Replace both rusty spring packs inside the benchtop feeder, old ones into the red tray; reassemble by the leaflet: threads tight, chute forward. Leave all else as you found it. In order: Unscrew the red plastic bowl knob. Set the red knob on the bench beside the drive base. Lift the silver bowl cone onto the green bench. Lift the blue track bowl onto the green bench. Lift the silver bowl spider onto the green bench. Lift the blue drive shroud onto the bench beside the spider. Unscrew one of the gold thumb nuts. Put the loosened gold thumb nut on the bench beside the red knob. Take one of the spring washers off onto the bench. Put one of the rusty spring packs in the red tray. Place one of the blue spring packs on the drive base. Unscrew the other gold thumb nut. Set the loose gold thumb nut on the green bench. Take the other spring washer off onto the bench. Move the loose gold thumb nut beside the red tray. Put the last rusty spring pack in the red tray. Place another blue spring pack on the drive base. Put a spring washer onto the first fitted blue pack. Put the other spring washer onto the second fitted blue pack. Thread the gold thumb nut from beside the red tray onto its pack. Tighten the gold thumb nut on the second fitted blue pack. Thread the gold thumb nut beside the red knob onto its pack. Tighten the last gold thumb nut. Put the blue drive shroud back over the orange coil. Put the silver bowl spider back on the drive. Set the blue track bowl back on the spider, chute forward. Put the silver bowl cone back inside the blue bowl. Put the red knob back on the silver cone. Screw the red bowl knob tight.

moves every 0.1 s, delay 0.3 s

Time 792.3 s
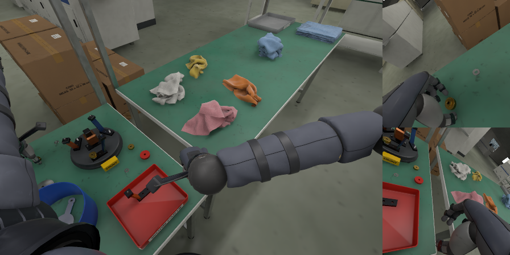C548 R497618312503600502475499597036t515521624i524572625m506572625r490540566l479540559e580545291 L343647343500600500580500441024t515480624i515427625m506456574r490460566l479461560e402532319 E520548

Lt500494500i500504500
hold
Lt500495500i500504500
Lt500496500i500504500
Lt500496500i500504500
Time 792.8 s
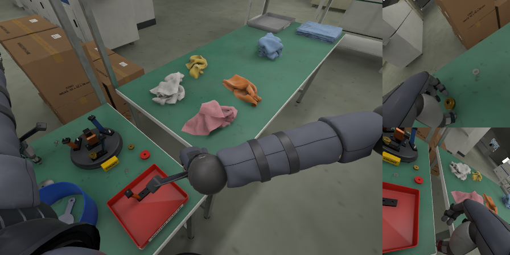C548 R497618312503600502475499597036t515521624i524572625m506572625r490540566l479540559e580545291 L343647343500600500580500441018t515475624i516429625m506456574r490460566l479461560e402532319 E520548

Lt500496500i500504500
Lt499500500i500504500
Lt500496499i500504499m500500499r500500499
Lt501490497i501509497m500500497r500500497l500500498
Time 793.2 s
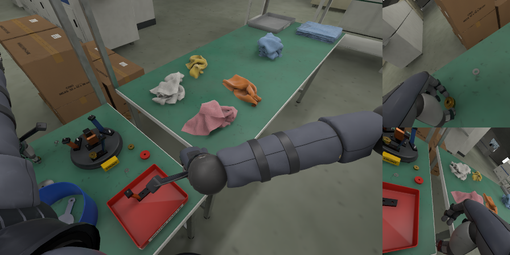C548 R497618312503600502475499597036t515521624i524572625m506572625r490540566l479540559e580545291 L343647343500600500580500441011t515471625i516433626m506456574r490460566l479461560e402532319 E520548

Lt502483494i502515495
Lt502483494m500500497r500500497l501500497
Li502516495m500500497r500500497
Lt501484495m500500497r500500497l501499497
Lm500500497r500500497
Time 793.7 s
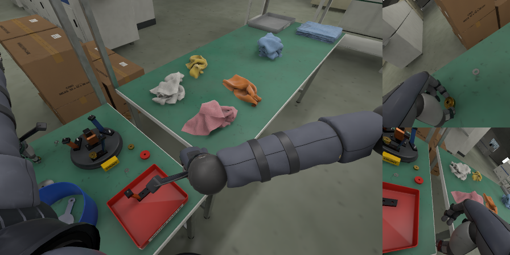C548 R497618312503600502475499597036t515521624i524572625m506572625r490540566l479540559e580545291 L343647343500600500580500441009t516469624i516435625m506456572r490460564l479461558e402532319 E520548

Lm500500497r500500497l500500498
Lm500500497r500500497l500500498
L500499500
L500494500m500500497r500499498l500499498
